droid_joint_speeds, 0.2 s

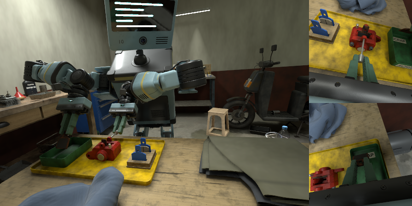R joints 150 48 -109 128 -116 78 91, 538 -208 902, 61 -8 -79, -12 -99 1, 17. L joints 132 2 -100 123 45 -100 114, 448 -57 860, 76 -9 -64, -12 -99 0, 13. Torso joints 285. Base. Camera 1008 176 1097, -96 -13 -23, -12 99 -8

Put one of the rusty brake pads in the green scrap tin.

[-0.11, 0.20, -0.13, 0.31, -0.69, 0.02, 0.27, 1.00, 0.00, 0.01, 0.00, 0.01, 0.00, 0.00, 0.00, 1.00, 0.000, 0.000, 0.000, 0.00]
